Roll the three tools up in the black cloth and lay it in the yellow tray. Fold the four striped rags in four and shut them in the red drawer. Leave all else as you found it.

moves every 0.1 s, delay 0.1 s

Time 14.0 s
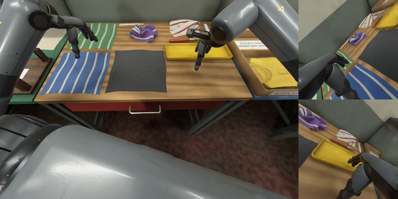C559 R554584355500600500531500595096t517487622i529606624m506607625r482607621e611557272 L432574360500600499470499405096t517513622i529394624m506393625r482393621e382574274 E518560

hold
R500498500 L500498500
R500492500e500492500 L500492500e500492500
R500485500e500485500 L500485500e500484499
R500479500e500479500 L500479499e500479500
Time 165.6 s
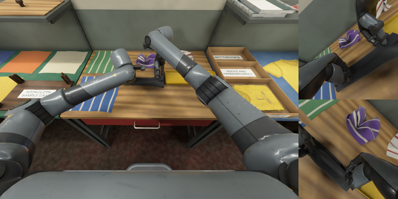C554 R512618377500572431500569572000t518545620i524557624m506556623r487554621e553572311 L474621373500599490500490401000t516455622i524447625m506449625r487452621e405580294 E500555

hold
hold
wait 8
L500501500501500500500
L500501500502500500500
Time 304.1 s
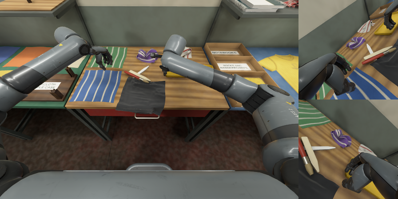C554 R523611382500600491508509599022t517528624i525566624m506566624r486567621e590572301 L438604385509599496463500407036t516481624i526425625m506430623r485428621e386564284 E500555

Lt500528498i502474498m500522458r502531459
Lt501521496i502483496m500510467r501520456
Li501492498m500503485r500505470
Lm500501494r500501489
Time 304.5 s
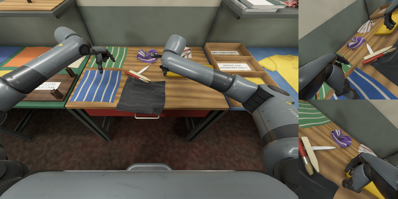C554 R523611382500600491508509599022t517528624i525566624m506566624r486567621e590572301 L438604385509599496463500407068t517510623i529397624m506455580r487461575e386564284 E500555

Lm500501496r500499495
Lm500500496
Rt500499500i500501500
Rt500493501i501508502m500495497r500498499
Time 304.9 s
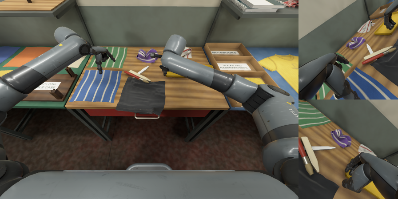C554 R523611382500600491508509599022t517528624i525566624m506566624r486567621e590572301 L438604385509599496463500407071t517513622i529395624m506456575r487460567e386564284 E500555

Rt500480502i502522503m500483483r501485490
Rt500469500i503532500m500481468r502473470
Rt500469497i503529497m500486461r501477459
Rt500478496m500495471r500490463
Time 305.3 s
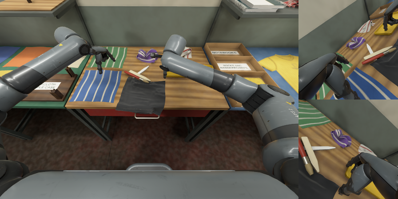C554 R523611382500600491508509599051t517503625i528594627m506547598r487543599e590572301 L438604385509599496463500407071t517513622i529395624m506456575r487460567e386564284 E500555

Rm500498488r500499479
Rt500496499m500499494
Rm500500497r500501496
Rr500501497
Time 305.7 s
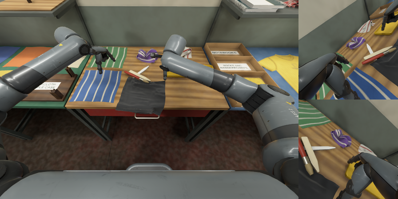C554 R523611382500600491508509599071t517487622i529605624m506543576r487539570e590572301 L438604385509599496463500407071t517513622i529395624m506456575r487460567e386564284 E500555

L501500500t500499501i500501501
L503500500500501500500
L507500500t500497501i500503501
L510500500500501500500
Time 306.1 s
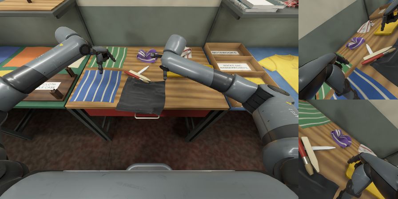C554 R523611382500600491508509599071t517487622i529605624m506544575r487540567e590572301 L439604385509599496462500407069t517512622i529397625m506456575r487460567e386564284 E500555

L513500500500502500500t500495501i500503500
L515501500500502501500t500495502r500500499
L515502500t500499501i500499500r500500499
L515502500501501501500t499497501i500500499r500501500
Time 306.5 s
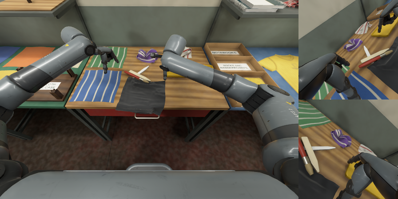C554 R523611382500600491508509599071t517487622i529605624m506544575r487540567e590572301 L445604386508600496460499408061t517507624i528404626m506456575r487460566e388565286 E500555

L515502500501502501500t499498500i500500499r500500501
L515503500t500496500i500500499e505500506
L515504500500502500500i500502498
L516504500501503501500t500497500i500502498
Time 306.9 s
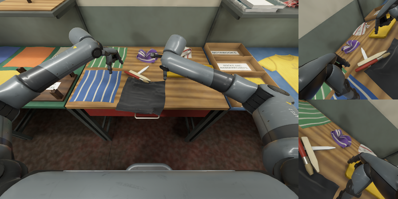C554 R523611382500600491508509599071t517487622i529605624m506544575r487540567e590572301 L451606386507600496458500409055t517503624i528407627m506456575r487460567e390566289 E500555

L515505500t500497500i500498499
L515506500500502501500t500497500i501490499
L515506500500502501500t500494497i501491499
L516507500501502501500t500497499
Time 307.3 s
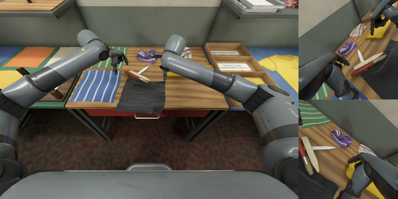C554 R523611382500600491508509599071t517487622i529605624m506544575r487540567e590572301 L458608386506600497455500411054t517499624i528401625m506456575r487460567e393567291 E500555

L516507500501502501500t500496496
L516507500501502501500t500495493
L516509500501502501500t500495493
L515511499501502502500t500496493
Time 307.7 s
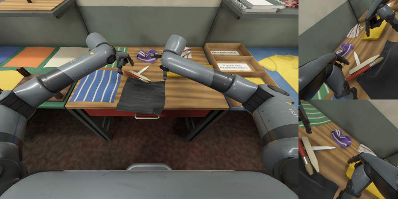C554 R523611382500600491508509599071t517487622i529605624m506544575r487540567e590572301 L465611386504600498452500412048t517492618i529399625m506456575r487460567e397570294 E500555

L514511499t500496493
L512513500501501501500t500496493
L510514500501502501500t500495495
L509513500501502501500t500498501i500506501r500500499
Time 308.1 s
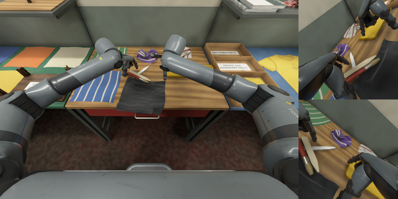C554 R523611382500600491508509599071t517487622i529605624m506544575r487540567e590572301 L471617386502600499450500413043t518487609i529399625m506456575r487460567e400572295 E500555

L508512500501501501500t500499499i500502500
L505509499t500499499i500506500
L503505500i499510497
Li499512494
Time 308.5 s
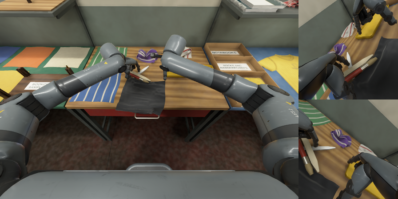C554 R523611382500600491508509599071t517487622i529605624m506544575r487540567e589572301 L473621386500600500449500414037t518484608i528405625m506456575r487460566e403575296 E500555

Li499512488
L500500499i499511487
Lt500497500i500500502
L500500500t499500500i500497501
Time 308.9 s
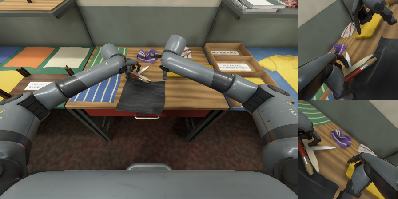C554 R523611382500600491508509599071t517487622i529605624m506544575r487540567e590572301 L474622386501600500449500414028t518484608i527422612m506456575r487460566e403575296 E500555

Lt499500500i500500498
Lt500497499i500505495m500500499
Lt501494499i500507497m500500497r500500497
Lt500501500i500501497m500500501r500500501
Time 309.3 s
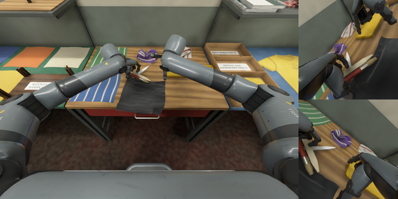C554 R523611382500600491508509599071t517487622i529605624m506544575r487540567e590572301 L474622386501600500449500414026t517481607i527423612m506456574r487460566e403575296 E500555

Lt500502500i500498500m500500501r500500501
Lt500499500i500501500m500500499r500500499
Lt501494499i500505499m500500497r500500497
Lt500502500i500498499m500500501r500500501
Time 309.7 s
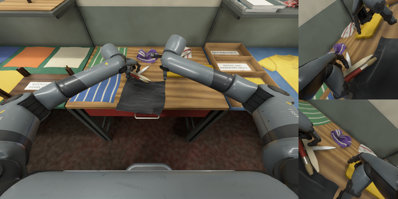C554 R523611382500600491508509599071t517487622i529605624m506544575r487540567e590572301 L474622386501600500449500414024t517480607i527424611m506456573r487460565e403575296 E500555

Li500498499
Li500498499
hold
hold
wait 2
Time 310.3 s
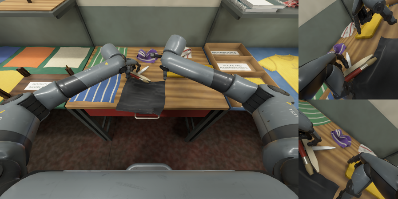C554 R523611382500600491508509599071t517487622i529605624m506544575r487540567e590572301 L474622386501600500449500414027t517483607i527424609m506456575r487460567e403575296 E500555

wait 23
L500501500
L500503500
L499506500
L499507500
L499508500
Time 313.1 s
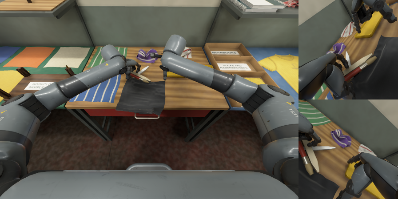C554 R523611382500600491508509599071t517487622i529605624m506544575r487540567e590572301 L473624386500600500449500414027t517483607i527424609m506456575r487460567e403576296 E500555

L499508500
L499507500
L499504500
hold
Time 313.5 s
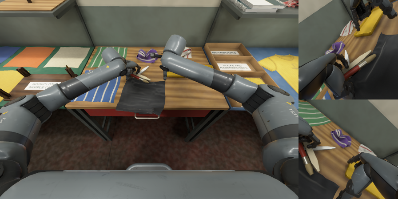C554 R523611382500600491508509599071t517487622i529605624m506544575r487540567e590572301 L473626386501600500449500414026t517483607i527424608m506456575r487460567e403577296 E500555

hold
L500503499
hold
hold
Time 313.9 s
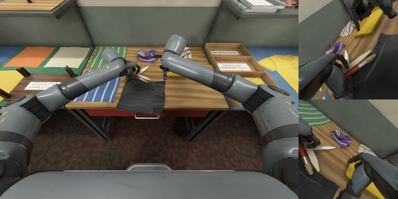C554 R523611382500600491508509599071t517487622i529605624m506544575r487540567e590572301 L473626386501600500449501414026t517483607i527424608m506456575r487460567e403577295 E500555

hold
Li500499501
Li500499502
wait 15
L500503501
L501503502
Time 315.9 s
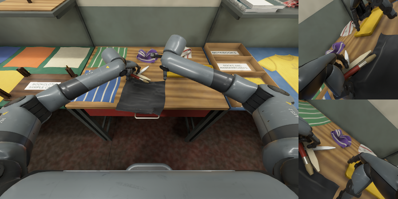C554 R523611382500600491508509599071t517487622i529605624m506544575r487540567e590572301 L473626386501600500449501414026t517483607i527424609m506456575r487460567e403577295 E500555

L502503503i500498502
L502503505
L503503506
L504504506i500497501
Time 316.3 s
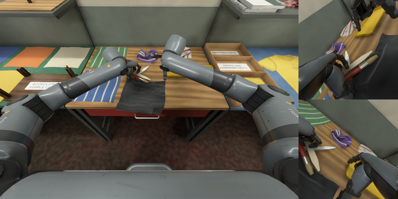C554 R523611382500600491508509599071t517487622i529605624m506544575r487540567e590572301 L474626388501600500449501414026t517483607i527425609m506456575r487460567e405577297 E500555

L504503506i500496501
L503503505
L502501504
L501499502i500499501
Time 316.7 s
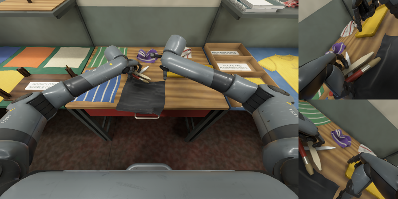C554 R523611382500600491508509599071t517487622i529605624m506544575r487540567e590572301 L476626390501600500449501414026t517483607i527424609m506456575r487460567e407577298 E500555

L501498500i500500501
L501497500
Li500501500
hold
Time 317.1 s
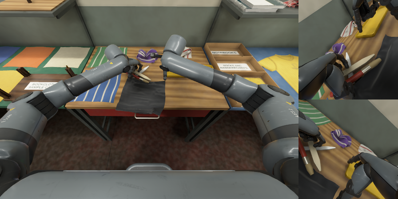C554 R523611382500600491508509599071t517487622i529605624m506544575r487540567e590572301 L476625390501600500449500414027t517483607i527424610m506456575r487460567e408576299 E500555

Li500501499
hold
hold
L500499499t500499500i500501500
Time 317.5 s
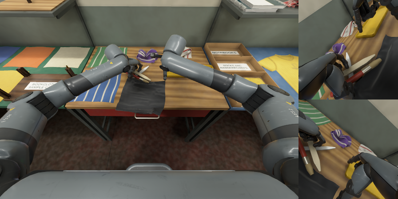C554 R523611382500600491508509599071t517487622i529605624m506544575r487540567e590572301 L476625390501600500449500414026t517483607i527425609m506456575r487460567e408576299 E500555

L500499498t500497500i500503499m500500499r500500499
L501500497t500500501i500501500m500500501r500501500
L501500496t500497500i500503500m500500499r500500499
L502500495t500499500m500500501r500500501
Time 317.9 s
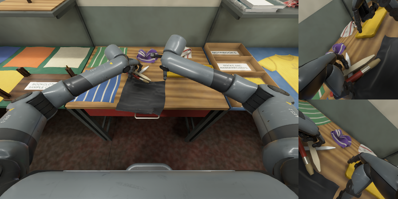C554 R523611382500600491508509599071t517487622i529605624m506544575r487540567e590572301 L476625389501600500449500414024t517481608i526427609m506456575r487460566e407576298 E500555

L502500495i500501500m500500499
L502500495t500497499i500503499m500500499r500500499
L502500496t500496500i500504500m500500501r500499500
L502501496t500496500i500504500m500500501r500499500
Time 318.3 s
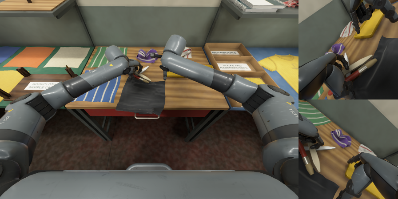C554 R523611382500600491508509599071t517487622i529605624m506544575r487540567e590572301 L477625387500600500449500414019t517479607i526430608m506456574r487460566e406577298 E500555

L501503496t500497501r500500501e498498500
L501505497t500499500i500500501
L500505499i500502500m500500499r500500499
L500506499i500501500m500500499r500500499
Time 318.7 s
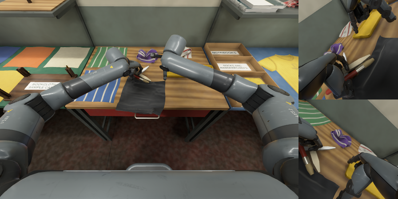C554 R523611382500600491508509599071t517487622i529605624m506544575r487540567e590572301 L478626386501600500449500414015t517475608i526433609m506456575r487460567e406577297 E500555

L500506499t500499500i500502500
Lt500496499i500504499m500500498r500500498
Lt500493498i499506498m500500497r500500497
Lt500500501i500498502m500500501r500500501
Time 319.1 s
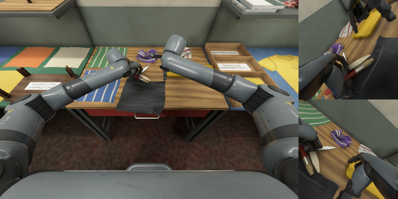C554 R523611382500600491508509599071t517487622i529605624m506544575r487540567e589572301 L478627386501600500449501414011t518473607i526436607m506456573r487459565e406577297 E500555

Lt500502501i501495503
Li501493504
L499504500i501493504
hold
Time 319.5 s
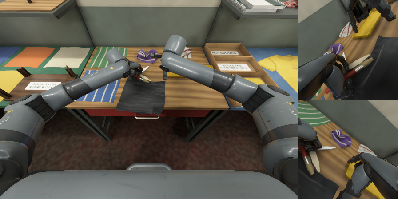C554 R523611382500600491508509599071t517487622i529605624m506544575r487540567e590572301 L478627386501600501449501414011t517473607i526435607m506456575r487459566e406577297 E500555

L499505500499500501500i501494503
L499505500i501495503
hold
Li501495504
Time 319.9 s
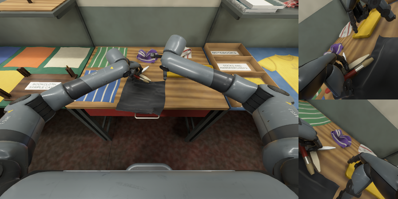C554 R523611382500600491508509599071t517487622i529605624m506544575r487540567e590572301 L478627386501600501449501414012t517474607i526434608m506456575r487459566e406577297 E500555

hold
hold
hold
hold
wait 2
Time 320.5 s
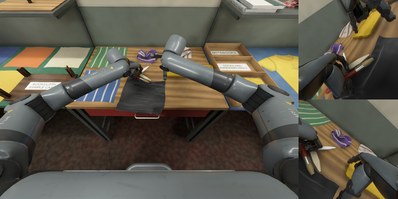C554 R523611382500600491508509599071t517487622i529605624m506544575r487540567e590572302 L478626386501600501449501414013t517474607i526433609m506456575r487459566e406577297 E500555

hold
hold
hold
hold
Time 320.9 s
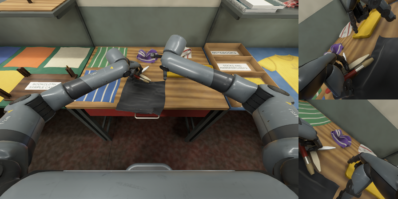C554 R523611382500600491508509599071t517487622i529605624m506544575r487540567e590572302 L478626386501600501449501414013t517474607i526433609m506456575r487459566e406577297 E500555

hold
hold
hold
hold
Li500495504
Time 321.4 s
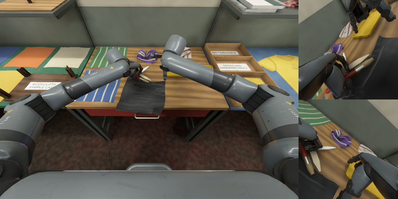C554 R523611382500600491508509599071t517487622i529605624m506544575r487540567e590572302 L478626386501600501449501414013t517474607i526433609m506456575r487459566e406577297 E500555

hold
hold
hold
hold
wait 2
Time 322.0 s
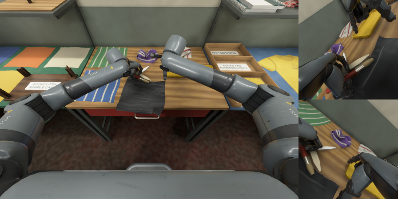C554 R523611382500600491508509599071t517487622i529605624m506544575r487540567e590572302 L478626386501600501449501414013t517474607i526433609m506456575r487459566e406577297 E500555

hold
Li501495502
hold
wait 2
L499506500500500500500
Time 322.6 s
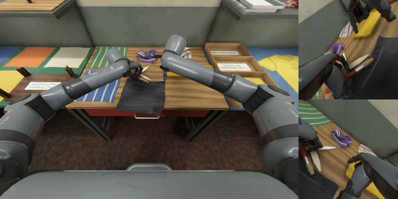C554 R523611382500600491508509599071t517487622i529605624m506544575r487540567e590572301 L478626386501600501449501414013t517474607i526432609m506456575r487459566e406577297 E500555

L499506500502500499500
L499506500505500497500
L499506499507500496500i500497502
L499506499507500496500
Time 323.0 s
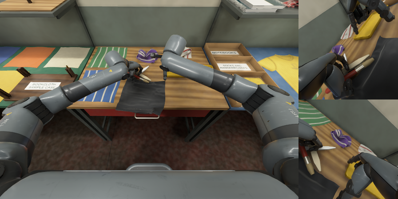C554 R523611382500600491508509599071t517487622i529605624m506544575r487540567e589572301 L478627386504600507449508415014t517474607i526431609m506456575r487459566e404579295 E500555

L499506500507500496500i500499502
L499506500505500496500
L499505500503500498500
Li500500501
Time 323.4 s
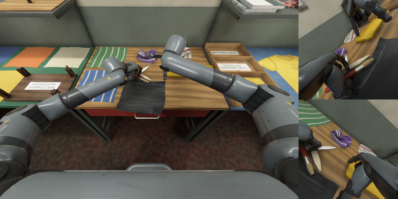C554 R523611382500600491508509599071t517487622i529605624m506544575r487540567e590572301 L478627387511598517450520416014t517474607i526431610m506456575r487459566e402583291 E500555

L499505500500500500500
Li500501500
hold
Li500501500
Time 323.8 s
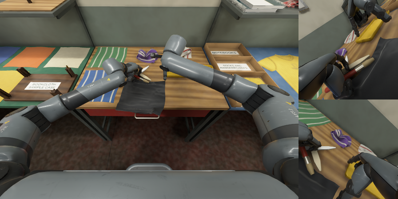C554 R523611382500600491508509599071t517487622i529605624m506544575r487540567e590572301 L478627387511598518450521416014t517474607i526432610m506456575r487459566e401583290 E500555

Lt500497500i500505499
Lt500496500i500506499
L500503500
Lt500498500i500504500
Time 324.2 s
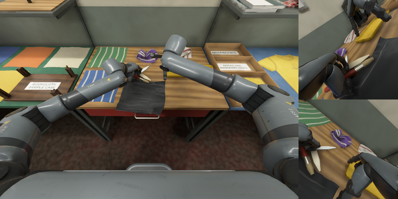C554 R523611382500600491508509599071t517487622i529605624m506544575r487540567e590572301 L478628387511598518450521416008t517471607i525437608m506456575r487459566e401584290 E500555

Lt500498500i500502501
Lt500501500i500501500
Lt501498499i500504499m500500498r500500498
Lm500500497r500500497
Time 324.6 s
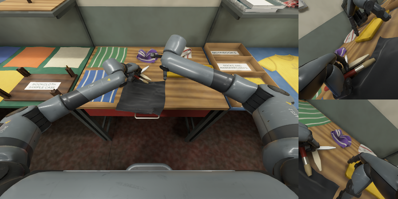C554 R523611382500600491508509599071t517487622i529605624m506544575r487540567e590572301 L478628386511598518450521416007t517471608i525439609m506456575r487459566e402584290 E500555

Lt500497499m500500497r500500497
Lt500496499i500504499m500500497r500500497
Lm500500497r500500497
Lm500500497r500500497
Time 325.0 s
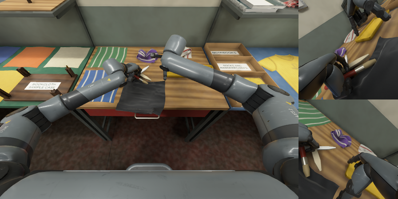C554 R523611382500600491508509599071t517487622i529605624m506544575r487540567e590572301 L478628386511598517450520416005t517470607i525441609m506456571r487459562e402584290 E500555

Lt501496499m500500497r500500497
hold
Li500504498m500500497r500499498
hold
L499499500
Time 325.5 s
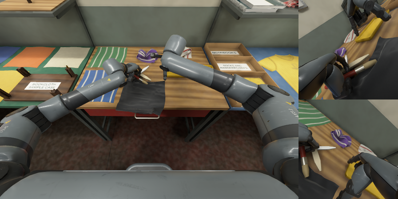C554 R523611382500600491508509599071t517487622i529605624m506544575r487540567e590572301 L478628386511598517450520416005t517470607i525441609m506456566r487459558e402584290 E500555

L499497500
L500494500
L500491499
L500491499
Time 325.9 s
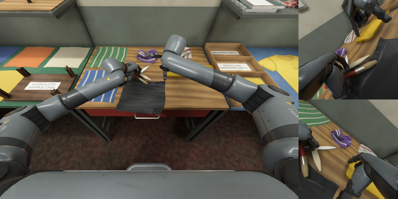C554 R523611382500600491508509599071t517487622i529605624m506544575r487540567e590572301 L478626386511598517450520416005t517470608i525441609m506456565r487458558e401583290 E500555

L500492499
L500492499
L500492500
L500492500
